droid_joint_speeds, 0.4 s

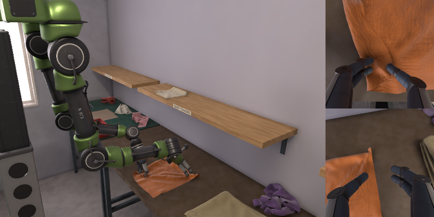R joints 8 1 87 46 -67 64, 588 -214 887, 53 -4 -85, -8 -100 0, 50, tips 0 -34 145, 12 33 147, -12 33 147. L joints -24 4 74 38 -63 90, 472 -3 799, 18 2 -98, -12 -99 -4, 29, tips 0 24 146, 12 -22 147, -12 -23 147. Torso joints 758. Base. Camera -125 -1083 1607, 52 79 -33, 83 -55 0

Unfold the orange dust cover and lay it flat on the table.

[0.00, 0.00, 0.00, 0.00, 0.00, 0.00, 0.60, 0.000, 0.000, 0.000, 0.000, 0.000, 0.000, 0.000, 0.000, 0.000, 0.00, 0.00, 0.00, 0.00, 0.00, 0.00, 0.95, 0.000, -0.024, -0.007, 0.000, 0.021, -0.005, 0.000, 0.018, -0.005, 0.000, 0.000, 0.000, 0.000]
